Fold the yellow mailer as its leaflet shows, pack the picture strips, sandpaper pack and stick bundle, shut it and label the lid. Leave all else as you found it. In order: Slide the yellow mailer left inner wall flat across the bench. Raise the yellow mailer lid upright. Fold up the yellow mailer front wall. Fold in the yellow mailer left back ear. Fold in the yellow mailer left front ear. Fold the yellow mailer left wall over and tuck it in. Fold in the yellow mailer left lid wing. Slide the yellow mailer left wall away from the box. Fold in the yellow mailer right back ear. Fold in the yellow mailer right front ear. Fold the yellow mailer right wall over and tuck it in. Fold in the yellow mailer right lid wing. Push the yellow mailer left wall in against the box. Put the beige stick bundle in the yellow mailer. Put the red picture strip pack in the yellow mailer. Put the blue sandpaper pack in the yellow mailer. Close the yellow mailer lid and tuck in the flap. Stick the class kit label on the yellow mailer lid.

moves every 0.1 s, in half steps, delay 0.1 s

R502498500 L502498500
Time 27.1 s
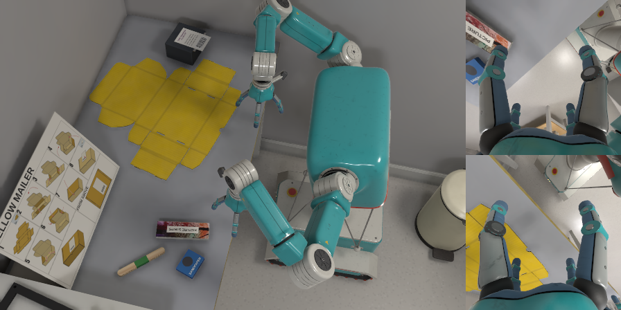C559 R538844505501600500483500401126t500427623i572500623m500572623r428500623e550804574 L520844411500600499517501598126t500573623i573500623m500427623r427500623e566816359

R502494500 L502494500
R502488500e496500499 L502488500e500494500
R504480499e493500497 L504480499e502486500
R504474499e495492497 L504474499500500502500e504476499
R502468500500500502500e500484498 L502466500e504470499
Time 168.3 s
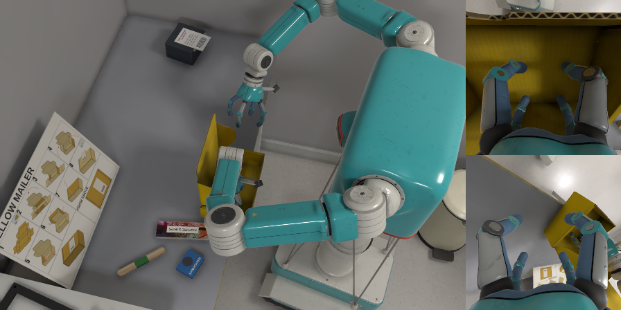C559 R528844494484590459456456421085t500451623i550500623m500550623r450500623e589775559 L515863434499600500553501415071t500541623i540500623m500457623r459500623e512779368

R549490534517532485500e518460519 L531426480498494509500t500496500i497500500m500505500r503500500
R549490534517530485500e515460515 L535438479497496507500i496500499r504500499
R549490534515532485500 L534456475499500504500t500492499i489500498m500511498r511500498
R547492534515532485500 L531470470501500504500t500499500i499500500m500502500r501500500
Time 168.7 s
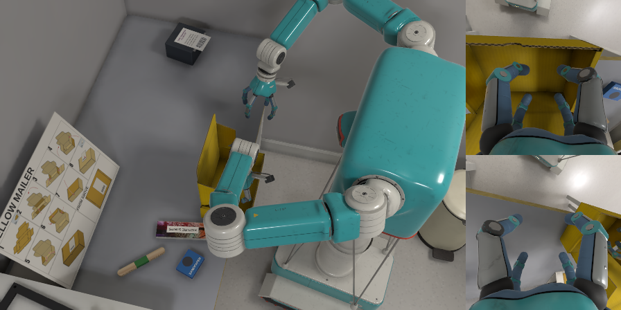C559 R540842503487596476432474431085t500451623i550500623m500550623r450500623e594765564 L522849429493600498556502417058t500535623i534500623m500464623r466500623e512770363

R547490534518532486500 L525478459t500501500r497500500
R549490534518530486500 L514482444502502500500r495500501
R549490534515530485500 L503488438502504500500t500502500
R547490534515530485500 L490498445502504498500
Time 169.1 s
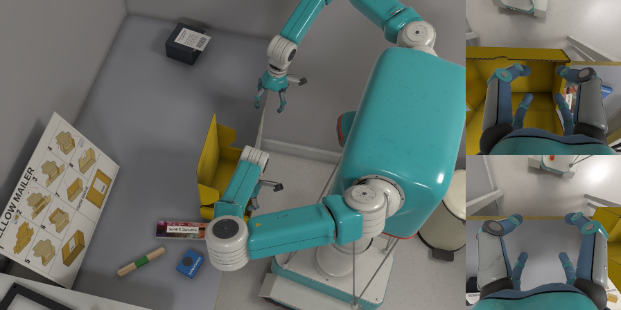C559 R549840510492599489418488445085t500451623i550500623m500550623r450500623e596761566 L525845420492600500555504417058t500535623i535500623m500464623r465500623e513767355

R542492531514528487500 L482510459504504497500i501500500
R533494522510520490500 L479518473504504497500
R521494514507512495500 L483528485502504500500
L489538496500502500500
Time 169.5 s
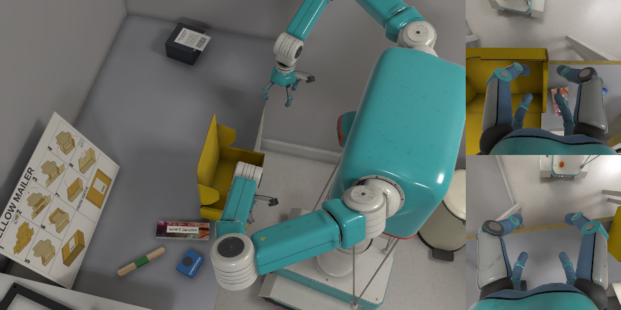C559 R557839516500600499408499460085t500451623i550500623m500550623r450500623e599758568 L522848412494600502552505415059t500536623i536500623m500464623r464500623e516766344

L494542501e496518511
L496538501e498518509
L498524500
L502512500
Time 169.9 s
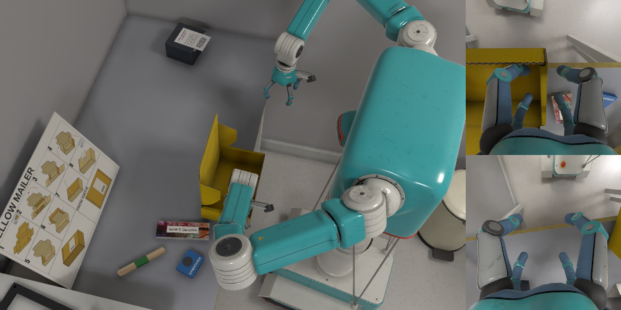C559 R557839517500600500408500461085t500451623i550500623m500550623r450500623e599757568 L520857412494600502552505415059t500536623i536500623m500464623r464500623e516770345

R502498500
hold
Lt500495500i495500500m500505500r505500500
hold
Lt500495500i495500500m500505500r505500500
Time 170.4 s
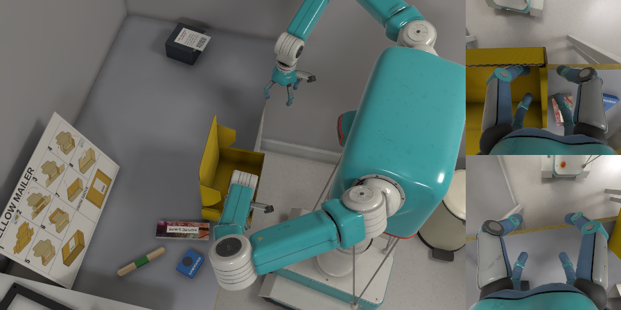C559 R557839517500600500408500461085t500451623i550500623m500550623r450500623e599757568 L520858412494600502552505415057t500535623i535500623m500465623r465500623e516771346

Lt500495500i495500500m500505500r505500500
Lt500495500i495500500m500505500r505500500
Lt500495500i495500500m500505500r505500500
Lt500495500i495500500m500505500r505500500
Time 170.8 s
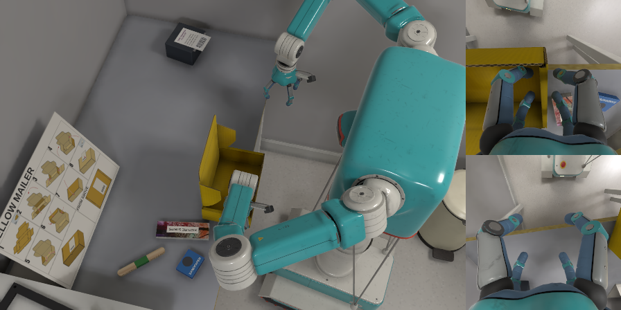C559 R557839517500600500408500461085t500451623i550500623m500550623r450500623e599757568 L520858412494600502552505415044t500528623i529500623m500471623r471500623e516771346

Lt500495500i495500500m500505500r505500500
Lt500495500i495500500m500505500r505500500
Lt500495500i495500500m500505500r505500500
Lt500495500i495500500m500505500r505500500
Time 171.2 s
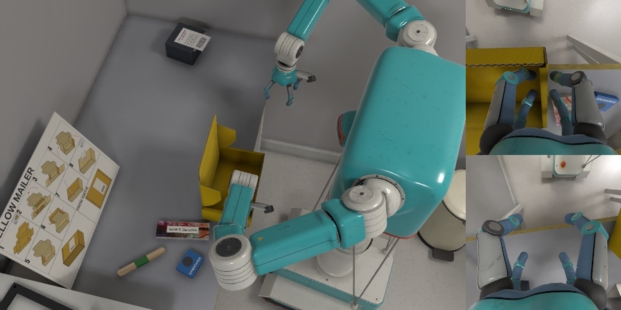C559 R557839517500600500408500461085t500451623i550500623m500550623r450500623e599757568 L520858412494600502552505415032t500522623i524500623m500477623r477500623e516771346

Lt500495500i495500500m500505500r506500500
Lt500495500i495500500m500505500r506500500
Lt500495500i495500500m500505500r506500500
Lt500495500i495500500m500505500r506500500
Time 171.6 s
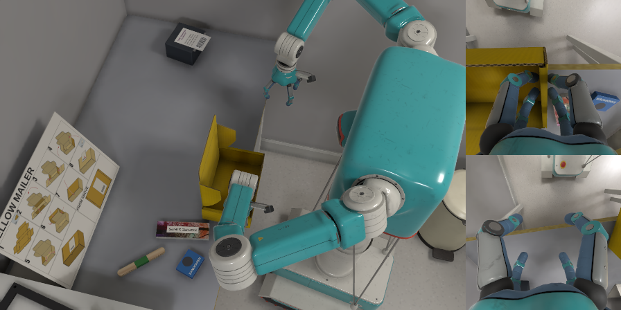C559 R557839517500600500408500461085t500451623i550500623m500550623r450500623e599757568 L520858412494600502552505415021t500516623i518500623m500482623r483500624e516771346

Lt500495500i494500500m500506500r506500500
Lt500499499i498500499m500502499r503500499
Lt500492495i487500493m500513493r513500492
Lt500484489i476500484m500524484r524500483
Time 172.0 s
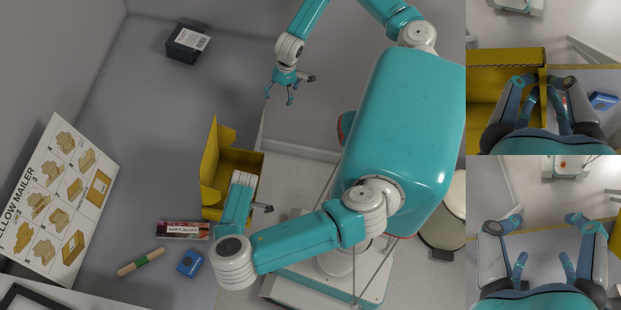C559 R557839517500600500408500461085t500451623i550500623m500550623r450500623e599757568 L520858412494600502552505415015t500514624i515500624m500485624r486500624e516771346

Lt500478485i469500477m500530477r531500476
Lt500480487i471500479m500529479r529500479
Lt500481488
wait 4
R504496499
R506496499
hold
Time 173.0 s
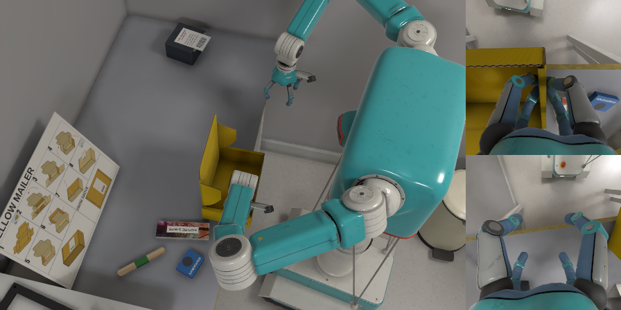C559 R557839517500600500408500461085t500451623i550500623m500550623r450500623e600757568 L520858412494600502552505415010t500511622i513500622m500487622r488500622e516771346

hold
hold
L494496509
L484496523
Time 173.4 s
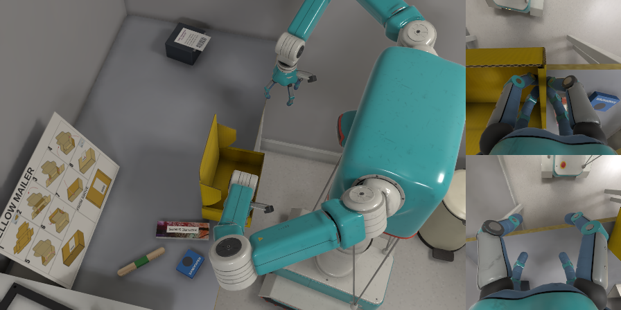C559 R558839517500600500408500461085t500451623i550500623m500550623r450500623e600757568 L520858413494600502552505415010t500511622i513500622m500487622r488500622e516771346

L476496537
L470498544
L468498547500502500500
L468496549
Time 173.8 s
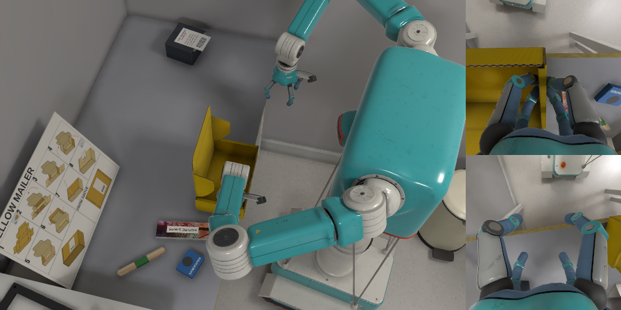C559 R558839517500600500408500461085t500451623i550500623m500550623r450500623e600757568 L513858422494600502551505414010t500511622i513500622m500487622r488500622e514773354

L468496547
L468496547
L474498537
L483498528t500486491i477500485m500523485r522500485
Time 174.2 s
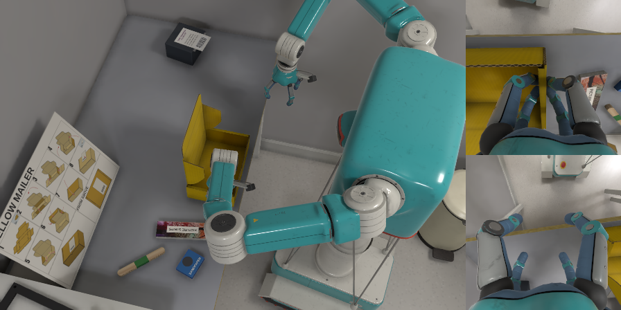C559 R558839517500600500408500461085t500451623i550500623m500550623r450500623e600757568 L507858431494600502551505414010t500511622i513500622m500487622r488500622e512774361

L492498514t500495497i492500496m500508496r508500496
Lt500501500i501500500m500499500r499500500
L500496500t500502500i502500500m500498500r498500500
Lt500503500i503500500m500497500r497500500
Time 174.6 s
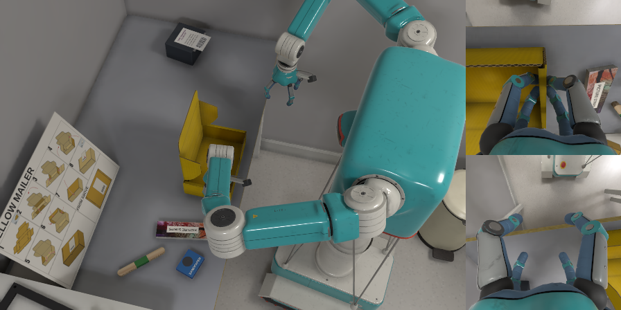C559 R558839517500600500408500461085t500451623i550500623m500550623r450500623e600757568 L505858434494600502551505414014t500513622i515500623m500486623r487500623e512775365

Lt500504500i504500500m500496500r496500500
Lt500512500i511500500m500488500r487500500
Lt500512500i511500500r487500500
Lt500508500i507500500m500493500r492500500
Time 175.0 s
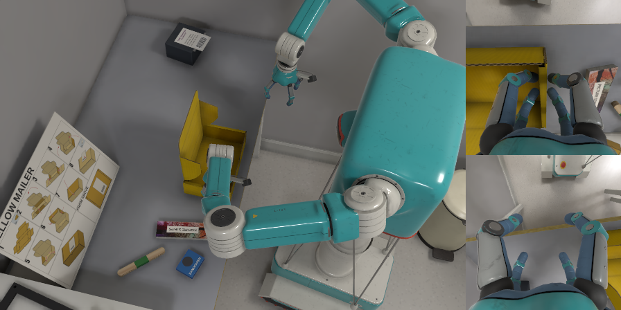C559 R558839517500600500408500461085t500451623i550500623m500550623r450500623e600757568 L505858434494600502551505414029t500521622i522500623m500479623r479500623e512775365

hold
hold
L504490497t500500501
L504478497
L506464499e497474494
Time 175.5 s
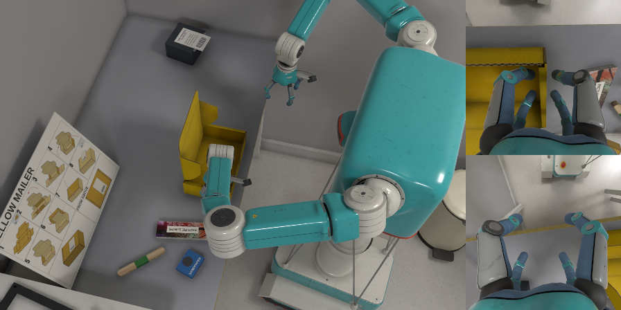C559 R558839517500600500408500461085t500451623i550500623m500550623r450500623e600757568 L505857434494600502551505414039t500526623i526500623m500474623r474500623e512775365

L506454499
L506460499
L506472499
L504486499
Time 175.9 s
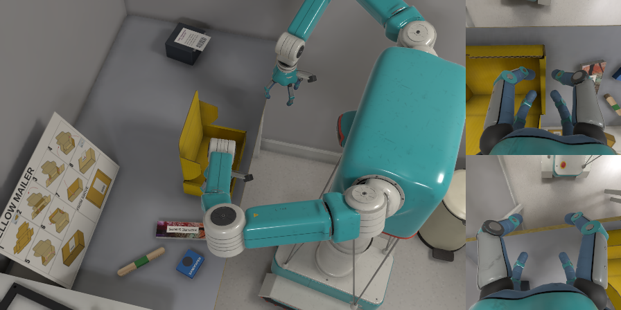C559 R558839517500600500408500461085t500451623i550500623m500550623r450500623e600757568 L506849433494600502551505414039t500526623i526500623m500474623r474500623e512769363

hold
L500496500
hold
L502496498500502500500t500504500i504500500m500495500r496500500
L502492489500506500500t500510500i510500500m500490500r490500500
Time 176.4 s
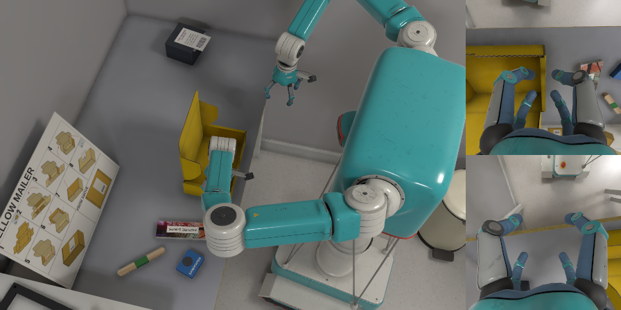C559 R558839517500600500408500461085t500451623i550500623m500550623r450500623e600757568 L506848433494600502551505414039t500526623i526500623m500474623r474500623e512768363

L501488482500512500500
L496486468500522500500
L490488455498530498500
L480498449498534498500
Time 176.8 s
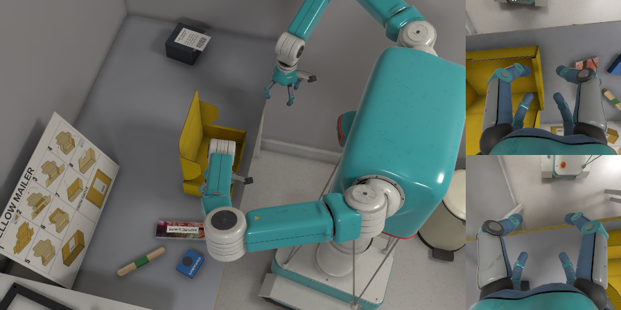C559 R558839517500600500408500461085t500451623i550500623m500550623r450500623e600757568 L505846430494600502543505410057t500536623i535500623m500465623r465500623e512767359

L471508453498534498500
L458510461498536498500
L447510469498536498500
L441508477498534498500
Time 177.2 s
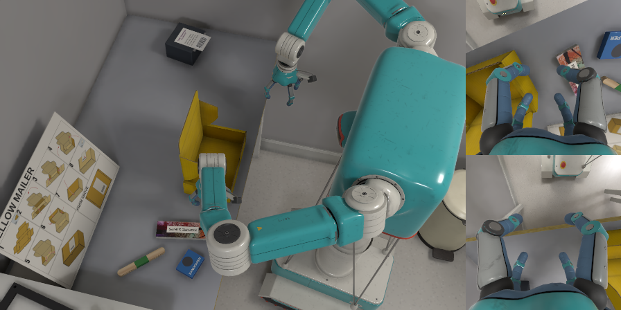C559 R558839517500600500408500461085t500451623i550500623m500550623r450500623e600757568 L497848419496600502514503401058t500536623i536500623m500464623r464500623e514766351

L435508482498536498500e496502513
L432508486498536498500
L430510487498536498500
L428514487498536498500
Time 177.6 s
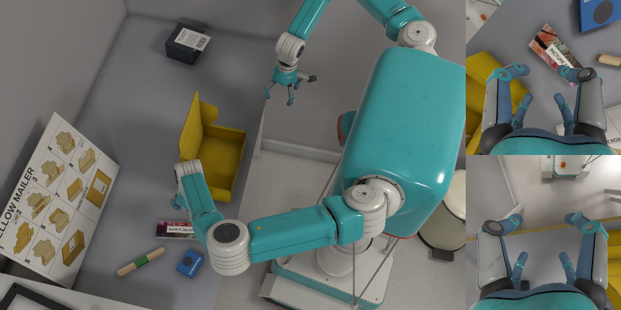C559 R558839517500600500408500461085t500451623i550500623m500550623r450500623e600757568 L483851415498600501488501401058t500536623i536500623m500464623r464500623e513768354

L426512485498536498500
L428512487500534498500
L431512489500532498500
L447510490500524500500
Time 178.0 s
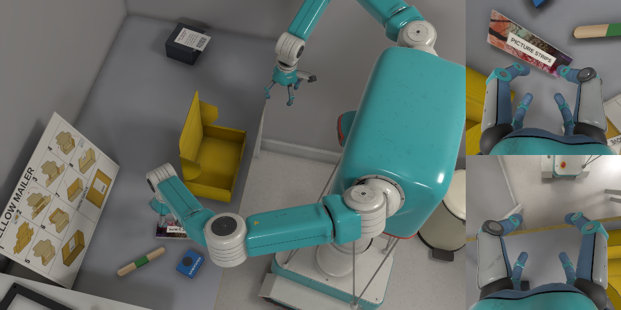C559 R558839517500600500408500461085t500451623i550500623m500550623r450500623e600757568 L467854412500600500463500407058t500536623i536500623m500464623r464500623e512774362

L466506494500516500500
L485502495
hold
hold
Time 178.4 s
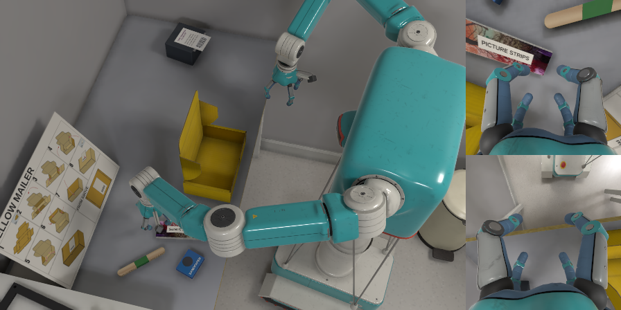C559 R558839517500600500408500461085t500451623i550500623m500550623r450500623e600757568 L460856411501600500454500411059t500536623i536500623m500464623r464500623e512776366

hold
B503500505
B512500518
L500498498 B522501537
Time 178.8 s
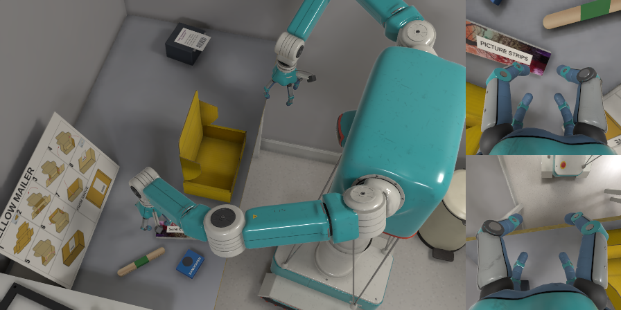C559 R557839517500600500408500460085t500451623i550500623m500550623r450500623e599757568 L460856410500600500455500411059t500536623i536500623m500464623r464500623e512776366

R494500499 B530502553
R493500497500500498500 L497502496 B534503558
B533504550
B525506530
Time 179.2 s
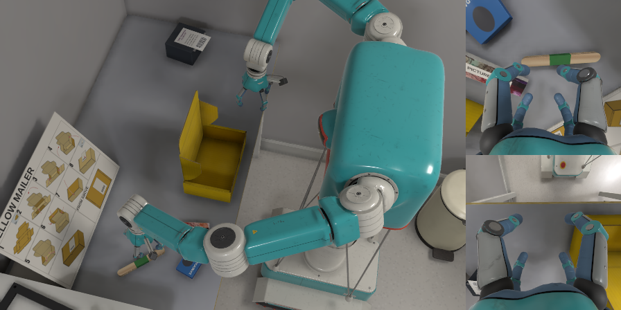C559 R530839509500600500417500445085t500451623i550500623m500550623r450500623e568757568 L454856387500600500471500404059t500536623i536500623m500464623r464500623e512776354

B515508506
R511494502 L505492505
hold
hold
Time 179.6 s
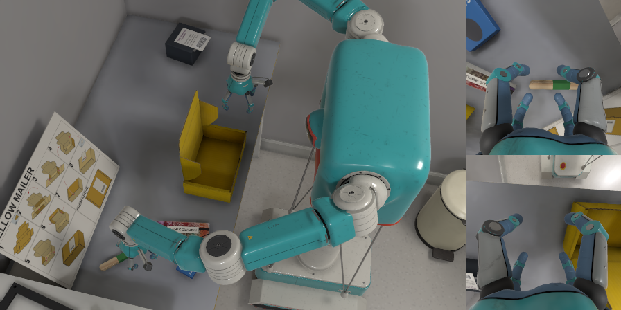C559 R523839508501600500419501442085t500451623i550500623m500550623r450500623e552757567 L450856384500600500474500403059t500536623i536500623m500464623r464500623e511776350

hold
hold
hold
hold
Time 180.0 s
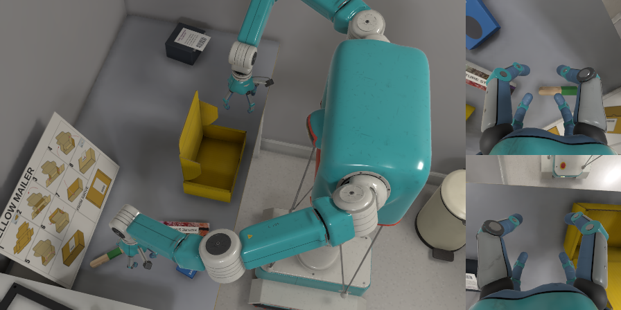C559 R523839508501600500419500442085t500451623i550500623m500550623r450500623e553757567 L450856383500600500474500403059t500536623i536500623m500464623r464500623e511776351

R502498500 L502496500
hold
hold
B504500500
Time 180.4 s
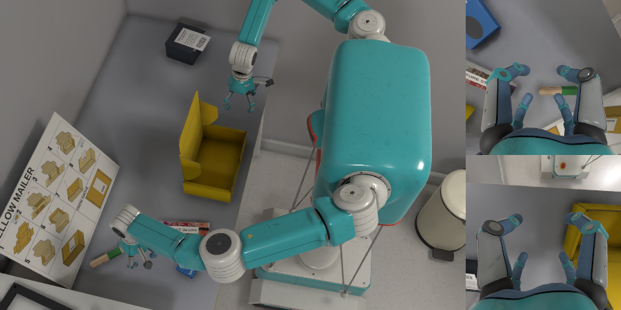C559 R523839508501600500419500442085t500451623i550500623m500550623r450500623e553757567 L450856383500600500474500403059t500536623i536500623m500464623r464500623e511776351

B517500500
B532500500
B542499495
B544499492
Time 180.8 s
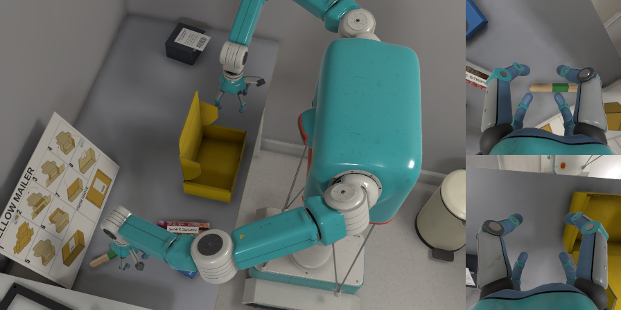C559 R513839508500600500419500441085t500451623i550500623m500550623r450500623e544757567 L442856382500600500476500403059t500536623i536500623m500464623r464500623e505776351

B538498492
B525498493
hold
hold
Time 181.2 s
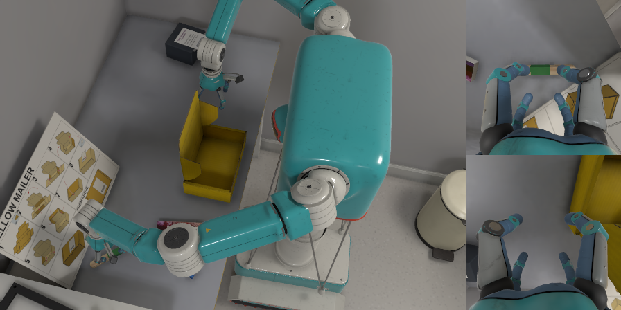C559 R500839511501600500419501442085t500451623i550500623m500550623r450500623e531757570 L427856387501600500474500403059t500536623i536500623m500464623r464500623e488776354

hold
hold
hold
L502498500
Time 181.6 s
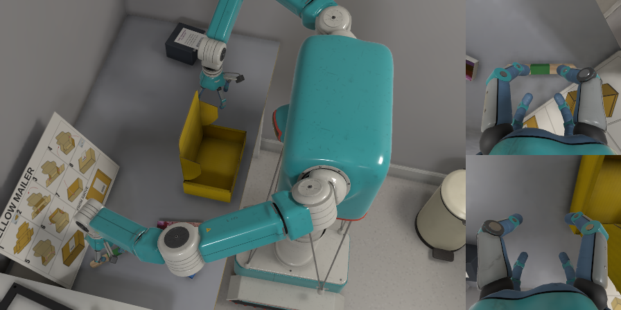C559 R500839512501600500418500442085t500451623i550500623m500550623r450500623e531757571 L427856387500600500474500403059t500536623i536500623m500464623r464500623e487776355

hold
hold
hold
L511504506 B500500500
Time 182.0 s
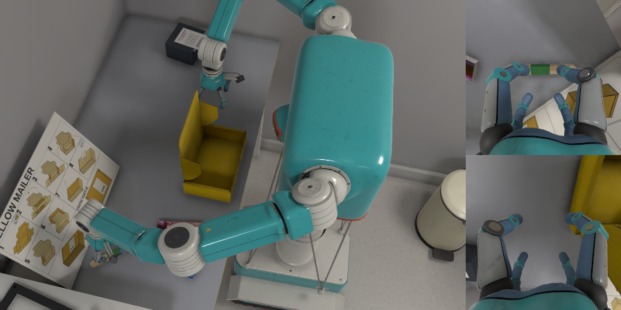C559 R500839512501600500418500442085t500451623i550500623m500550623r450500623e531757571 L427856387500600500474500403059t500536623i536500623m500464623r464500623e488776355

L527508511500502500500
L539516515
L546520520500504500500
L547522524
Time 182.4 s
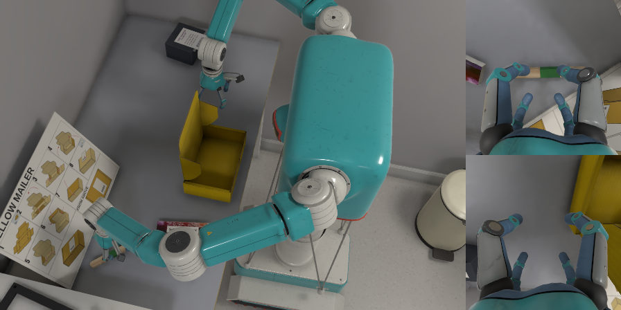C559 R500839511501600500418500442085t500451623i550500623m500550623r450500623e531757571 L435860391501600500472500404059t500536623i536500623m500464623r464500623e489776351

L543522521500502502500
L531524514500502502500
L520524508500502500500
L509524504
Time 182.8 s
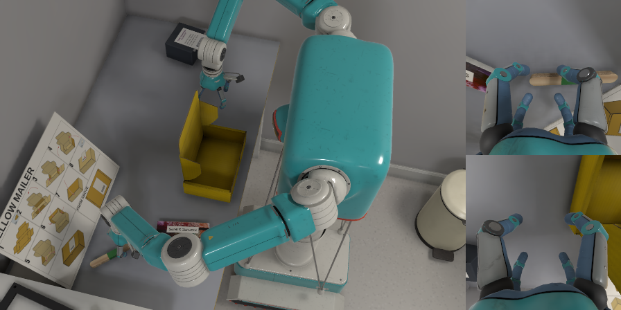C559 R500839511501600500418500442085t500451623i550500623m500550623r450500623e531757571 L441865394500600500471500404059t500536623i536500623m500464623r464500623e490779349

L504522501
L502512500
hold
L500496500
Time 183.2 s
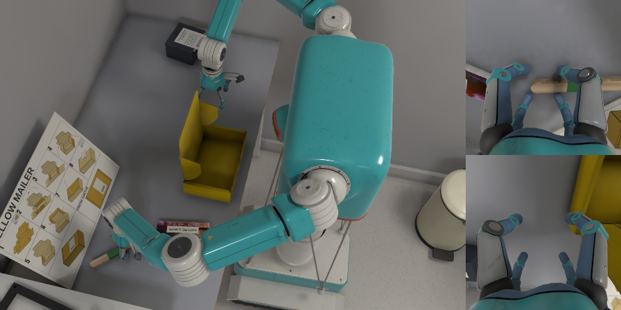C559 R500839512501600500418500442085t500451623i550500623m500550623r450500623e531757571 L442869394500600500471500404059t500536623i536500623m500464623r464500623e490781350

Lt500495500i496500500m500504500r504500500
Lr505500500
Lt500494500i496500500m500504500
Lt500495500i496500500m500504500r505500500
Lt500495500i496500500m500504500r504500500
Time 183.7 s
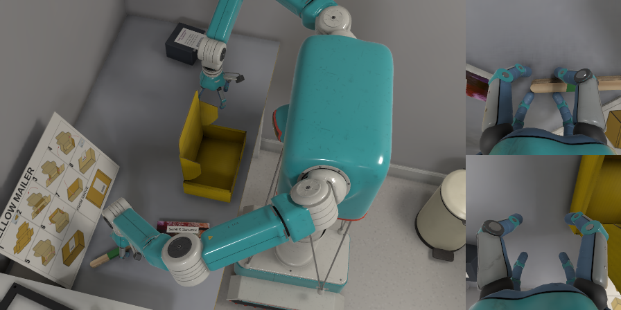C559 R500839512501600500418500442085t500451623i550500623m500550623r450500623e531757571 L441869394500600500471500404049t500530623i532500623m500468623r468500623e490781350

Lt500495500i496500500m500504500r504500500
Lt500495500i496500500m500504500r504500500
Lt500495500i496500500m500504500r504500500
Lt500495500i496500500m500504500r504500500
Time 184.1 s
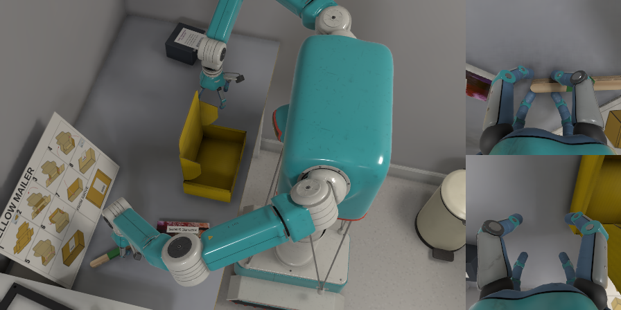C559 R500839512501600500418500442085t500451623i550500623m500550623r450500623e531757571 L441869394500600500471500404038t500524623i528500623m500473623r473500623e490781350

Lt500495500i496500500m500504500r504500500
Lt500495500i496500500m500504500r504500500
Lt500495500i496500500m500504500r505500500
Lt500498500i496500500m500504500r505500500
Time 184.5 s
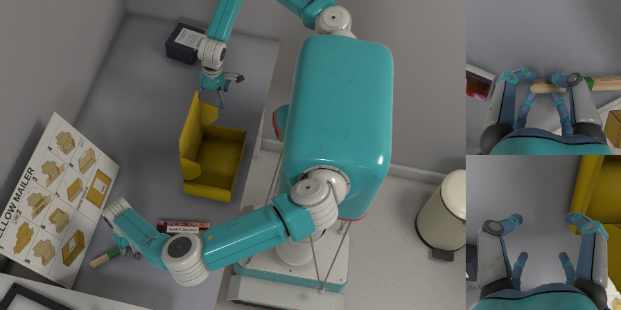C559 R500839512501600500418500442085t500451623i550500623m500550623r450500623e531757571 L441869394500600500471500404028t500518624i523500623m500477623r477500623e490781350

Lt500500499i496500500m500499500r499500500
Lt500500499i496500500m500499500
Li496500500
Li496500500
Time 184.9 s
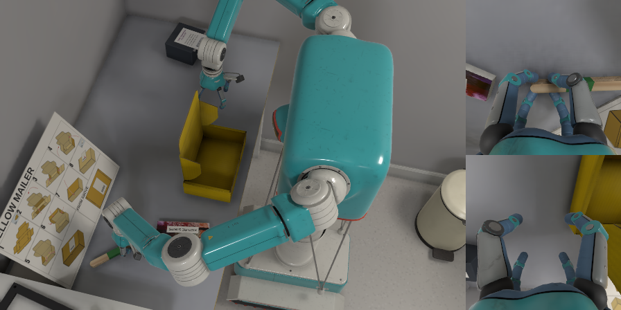C559 R500839512501600500418500442085t500451623i550500623m500550623r450500623e531757571 L441869394500600500471500404029t500519623i519500623m500476623r477500623e490781350

Li495500500
Li495500500
Li495500500
Lt500497499i496500498m500505498r506500498
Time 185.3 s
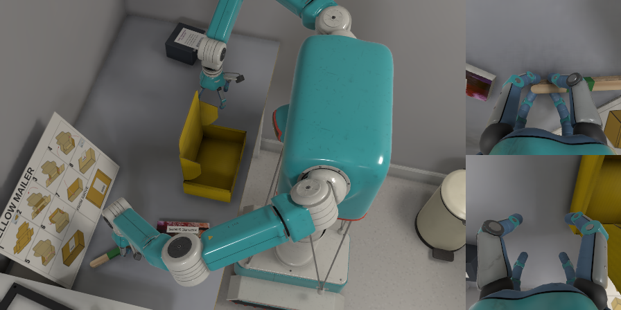C559 R500839512501600500418500442085t500451623i550500623m500550623r450500623e531757571 L441869394500600500471500404029t500519623i515500624m500476623r476500623e490781350

Lt500493497i492500495m500510496r511500496
Lt500491496i488500493m500515494r515500494
Lm500513495r513500495
hold
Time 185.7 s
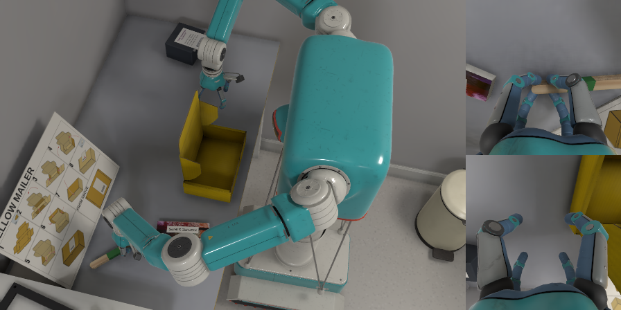C559 R500839512501600500418500442085t500451623i550500623m500550623r450500623e531757571 L441869394500600500471500404024t500516622i513500622m500478622r478500623e490781350

hold
L502496500
L502488500
L502478500
L502466500
L502460500
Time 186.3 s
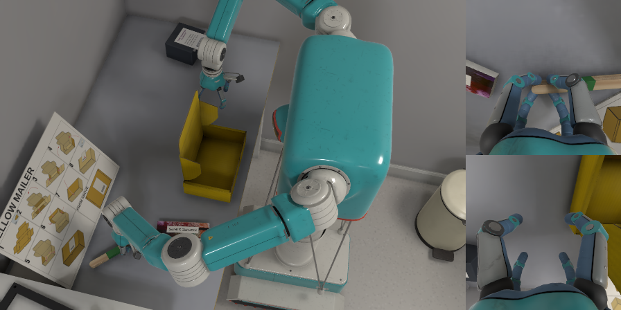C559 R500839512501600500418500442085t500451623i550500623m500550623r450500623e531757571 L442866394500600500471500404024t500516622i513500622m500478622r478500623e490780350

L502464500e497476494
L502474500
L502484500
hold
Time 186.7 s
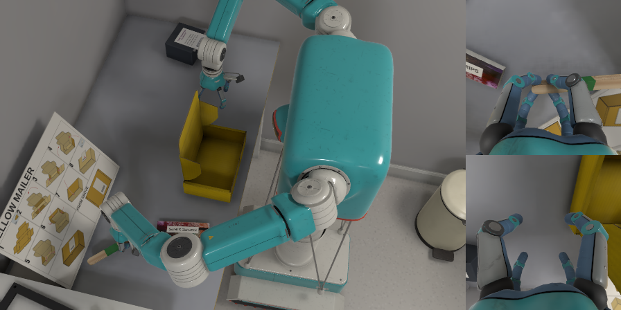C559 R500839512501600500418500442085t500451623i550500623m500550623r450500623e531757571 L442860394500600500471500404024t500516622i513500622m500478622r478500623e490775348

hold
hold
L515494505500498500500
L533490514500496502500
L558484526501492504500
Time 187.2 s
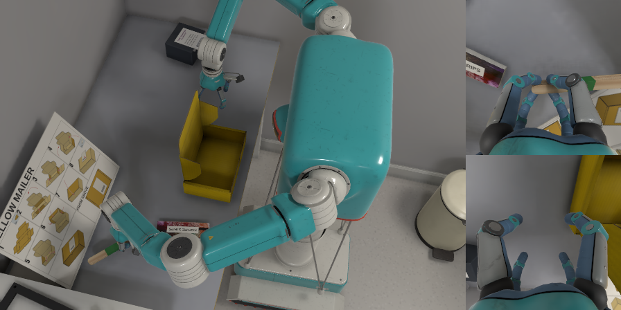C559 R500839512501600500418500442085t500451623i550500623m500550623r450500623e531757571 L443859395500600501471501404024t500516622i513500622m500478622r478500623e490774347

L578480536501488504500
L591476542500486502500
L596474543500484502500
L598474543500484500500i490500495m501512495e500484498
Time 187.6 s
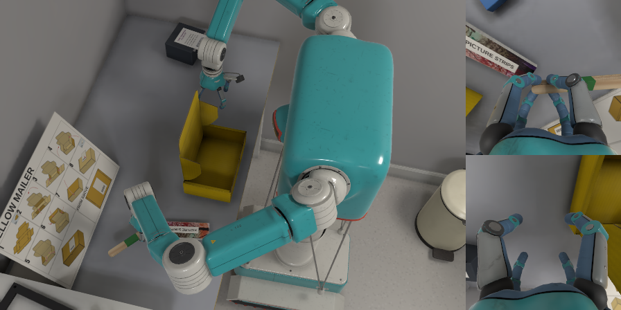C559 R500839512501600500418500442085t500451623i550500623m500550623r450500623e531757571 L458856402498600501479501402024t500516622i513500622m500478622r478500623e492771343

L600476542500484500500m501512495e495484507
L599474540500482498500m501512495e494494511
L599474540499482496500m502512495e492504520
L596474543499482496500m502512495e487506531
